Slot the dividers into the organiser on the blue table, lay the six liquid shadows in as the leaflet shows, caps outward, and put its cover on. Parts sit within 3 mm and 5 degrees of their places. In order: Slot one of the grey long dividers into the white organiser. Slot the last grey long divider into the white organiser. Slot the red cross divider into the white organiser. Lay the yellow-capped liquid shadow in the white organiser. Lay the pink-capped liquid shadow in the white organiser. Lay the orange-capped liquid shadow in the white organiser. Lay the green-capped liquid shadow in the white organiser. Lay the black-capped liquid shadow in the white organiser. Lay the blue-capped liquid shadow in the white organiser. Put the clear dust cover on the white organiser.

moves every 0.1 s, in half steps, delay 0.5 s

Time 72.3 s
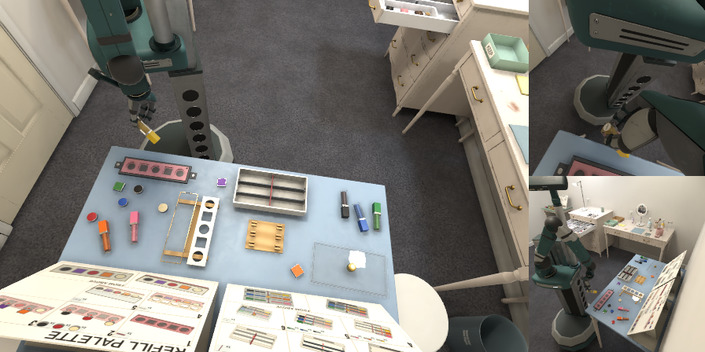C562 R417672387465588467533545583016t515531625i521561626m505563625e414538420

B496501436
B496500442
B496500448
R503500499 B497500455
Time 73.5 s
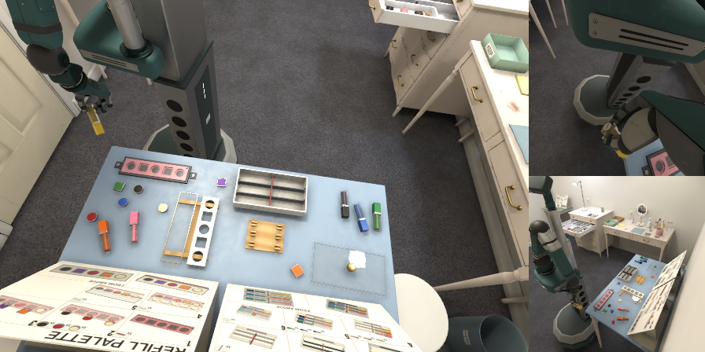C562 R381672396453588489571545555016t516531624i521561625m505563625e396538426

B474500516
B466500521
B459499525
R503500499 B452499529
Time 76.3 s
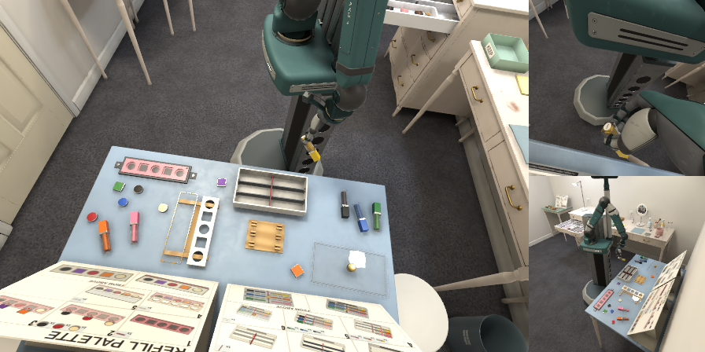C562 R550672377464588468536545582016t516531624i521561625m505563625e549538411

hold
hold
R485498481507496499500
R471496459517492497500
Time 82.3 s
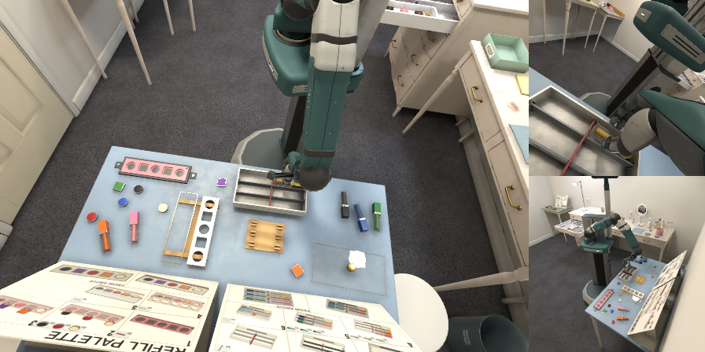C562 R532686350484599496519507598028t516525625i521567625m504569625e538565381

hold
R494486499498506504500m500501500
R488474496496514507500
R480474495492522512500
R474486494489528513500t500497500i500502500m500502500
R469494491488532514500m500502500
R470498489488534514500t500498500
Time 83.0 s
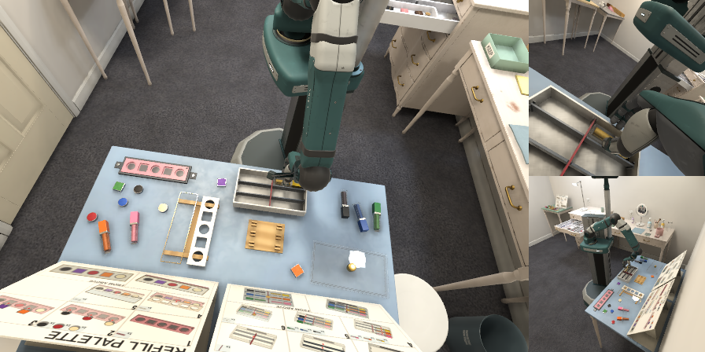C562 R532686350484599496519507598028t515525625i521568626m504568625e538565381

R471500490488534514500
R471500490488534514500
R471500490488534514500
R470498489489534513500
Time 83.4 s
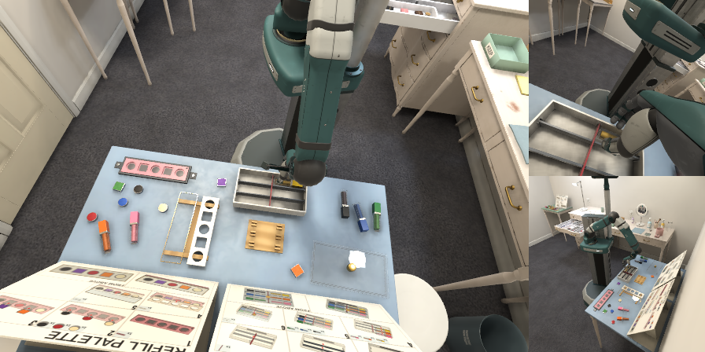C562 R528682349476597494532514594029t515525625i521569626m504569625e535562384

R470498489489534513500
R470500489489536513500
R471500490489536513500
R470500489490534511500
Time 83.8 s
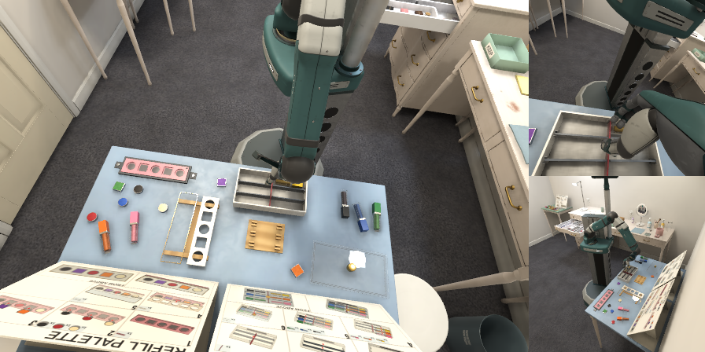C562 R521681347463593493553527580033t515523625i521570626m504571625e532561385

R470498489490534511500
R470500489490536511500
R470498489490536511500
R470500489490536511500
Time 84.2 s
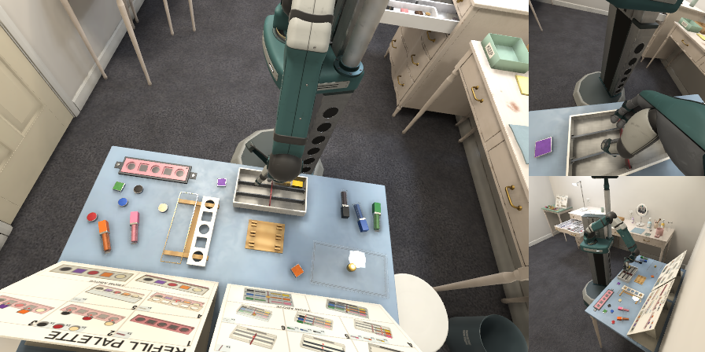C562 R515681345455589497567536565033t515523625i521570626m504571625e528560385

R470498489488536510500
R468500488489534508500
R468498488489534508500
R468500488489536508500
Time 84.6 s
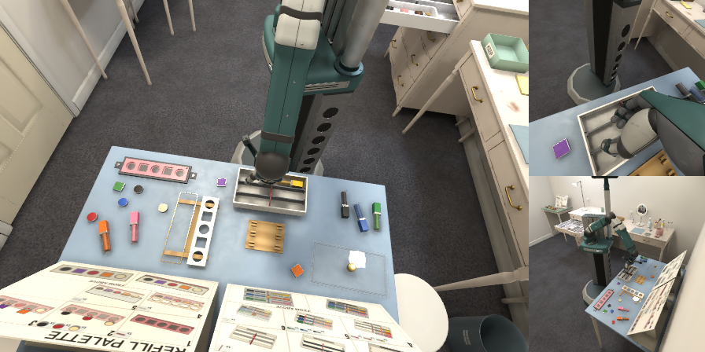C562 R508681343448585503577546544033t515523625i521570626m504571625e525560386

R470498489489536508500
R470498489490536506500
R468498488490536506500
R468500488490536506500
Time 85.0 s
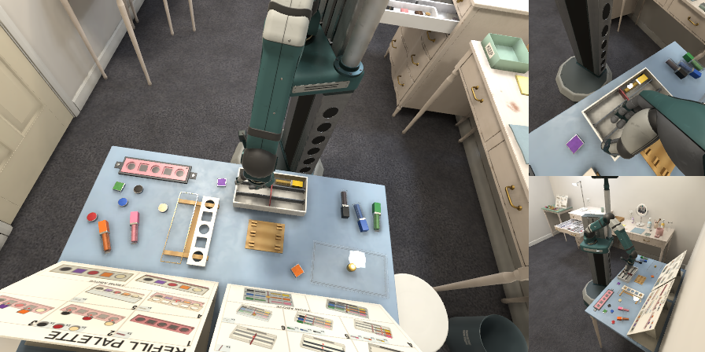C562 R502681341444582511582554520033t515523625i521570626m504571625e521560387

R466500487490538506500
R468498488490536506500
R468498488488536505500
R468498488488536505500
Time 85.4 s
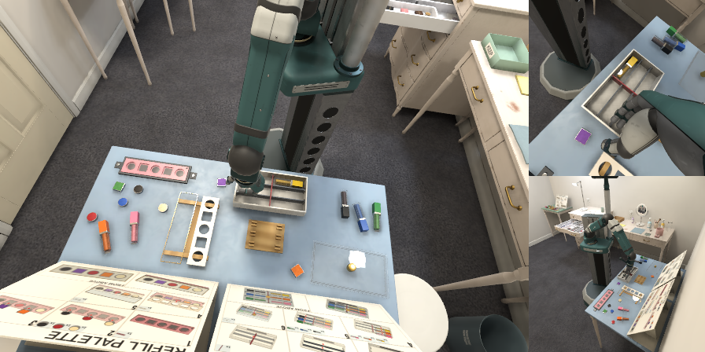C562 R494680339444580521580559492033t515523625i521570626m504571625e518560387

R465498489489536504500
R465498489489536504500
R467498490489536504500
R467498490487536503500
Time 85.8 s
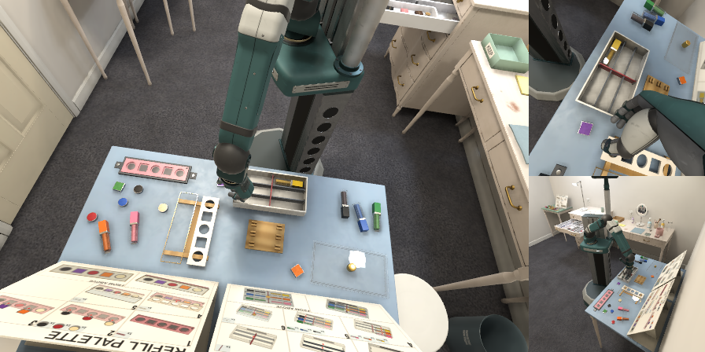C562 R488680337447579530573561467033t515523625i521570626m504571625e514561388

R465498489487536503500
R465498489487536503500
R465498489488536501500
R467498490488536501500
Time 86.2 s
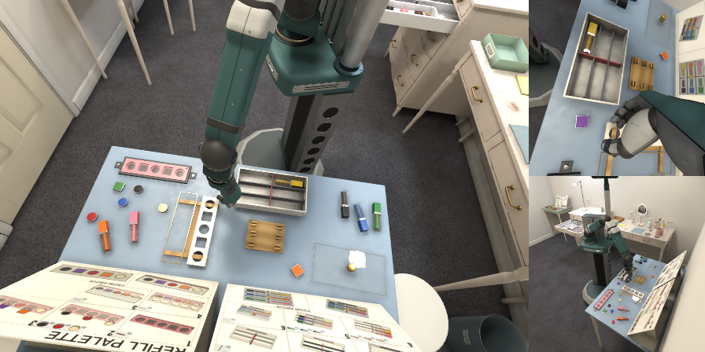C562 R481680335454581537559559445033t515523625i521570626m504571625e510561389

R464498491488536501500
R464498491487536500500
R464498491487536500500
R464498491487536500500
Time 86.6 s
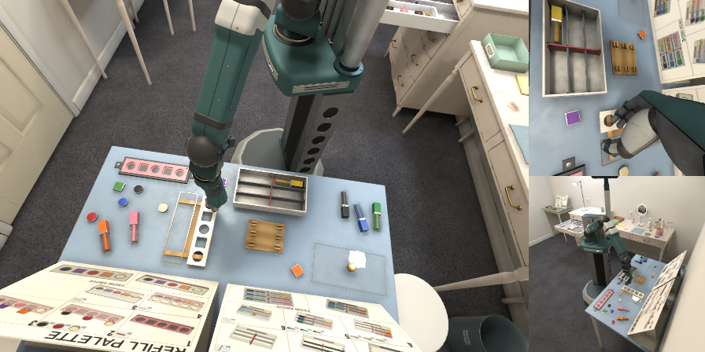C562 R474680333463583541541555427033t515523625i521570626m504571625e507561390

R464498491487536500500
R463498493485536499500
R464496491485534499500
R463496493485534499500
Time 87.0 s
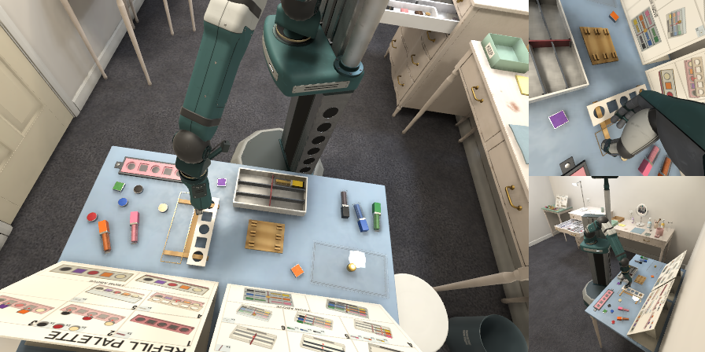C562 R467680331473586543520548415033t515523625i521570626m504571625e503562391

R463498493485534499500
R463498493483536498500
R463498493484536496500
R463498493484534496500
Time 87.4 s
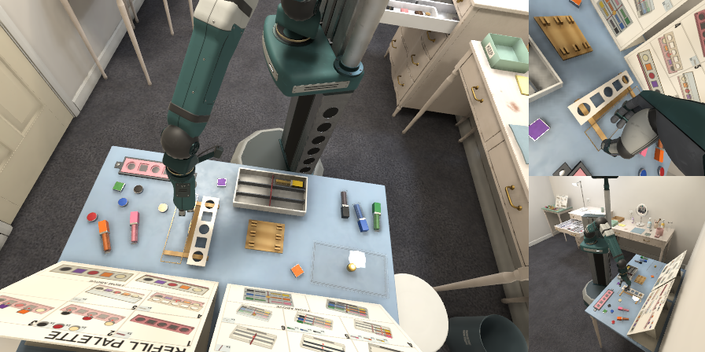C562 R461679329484591539497540408033t515523625i521570626m504571625e500563393

R463498493483534498500
R463498493483534498500
R465498494482534495500
R463498493482534495500
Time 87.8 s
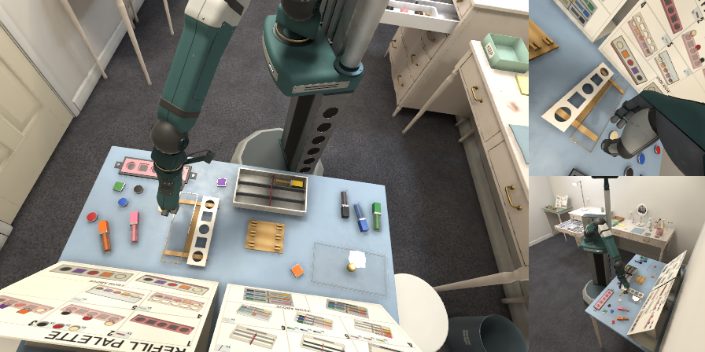C562 R454679327495595532474530408033t515523625i521570626m504571625e497563394

R462498495482532495500
R462498495482532495500
R462498495479532496500
R465498494479532496500
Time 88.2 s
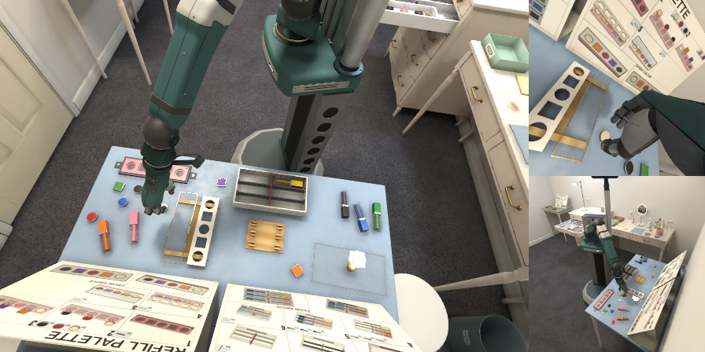C562 R447679325504598521453520414033t515523625i521570626m504571625e494564395

R465500494479532494500
R464500495479532494500
R462500495479532494500
R462498495479530494500
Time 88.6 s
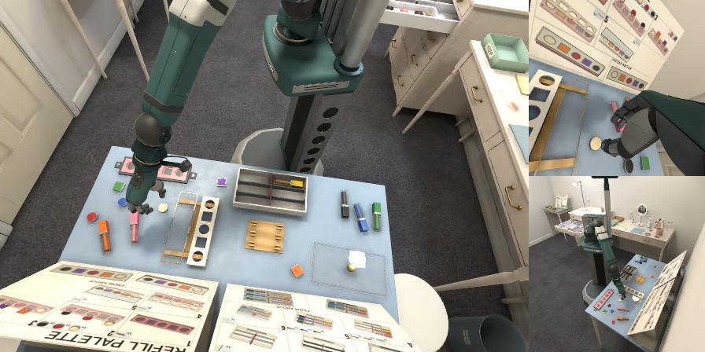C562 R439678323510599506435512425033t515523625i521570626m504571625e491565397

R462498495477530493500
R464500495477530493500
R464502495477528493500
R467500495479526494500
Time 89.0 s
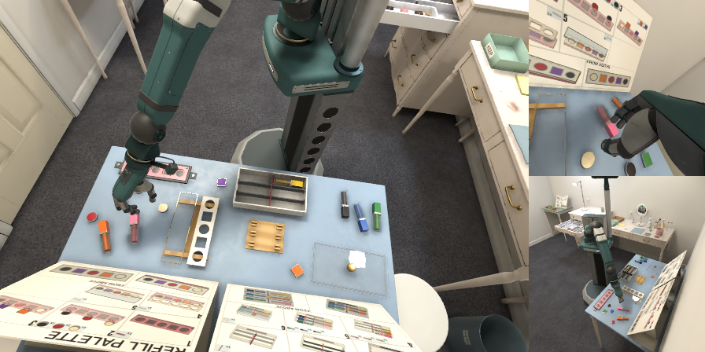C562 R432678321514598489420504441033t515523625i521570626m504571625e489567397

R471500495480522495500
R477500497484518496500
R482500500488512496500
R487500500492508498500
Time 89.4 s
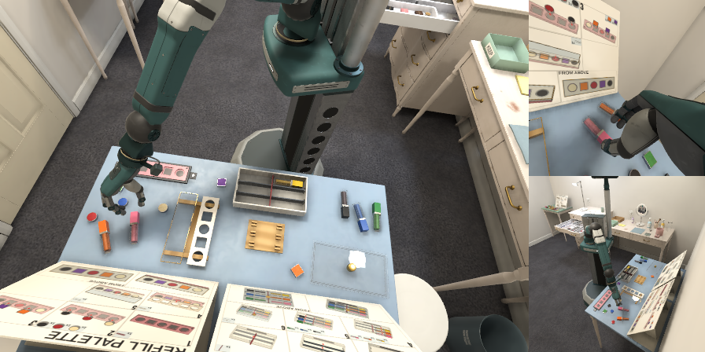C562 R425678319514594470409501459033t515523625i521570626m504571625e486569398

hold
R498500499498502499500
hold
hold
